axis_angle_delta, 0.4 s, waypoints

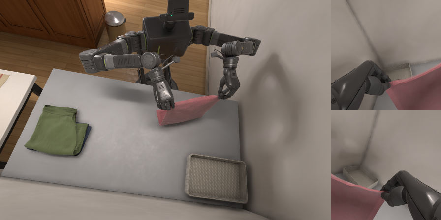R 558 -129 360, 36 26 -90, 93 -3 36, 0, tips 15 41 124, 22 52 126, 2 49 124, -13 47 122, -27 49 109. L 557 129 360, 36 -26 -89, -93 -3 -37, 0, tips 15 -41 124, 22 -51 126, 3 -51 126, -12 -47 122, -28 -49 109. Base. Camera 813 -310 1039, -33 20 -92, 25 96 12

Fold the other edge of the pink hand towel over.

right position: 0.4 -0.1 -0.4; thumb: 0.5 3.7 -2.2; index: -0.5 -2.6 -1.3; middle: 0.2 -0.8 -0.5; ring: 0.0 0.0 0.0; little: -0.1 0.0 0.0
left position: 0.5 0.0 -0.4; rotation: -0.51 0.86 0.01 0.5; thumb: 0.6 -3.9 -2.3; index: -0.4 2.5 -1.3; middle: 0.2 1.2 -0.6; ring: 0.0 0.0 0.0; little: 0.0 0.0 0.0
base: 0.0 0.0 0.0
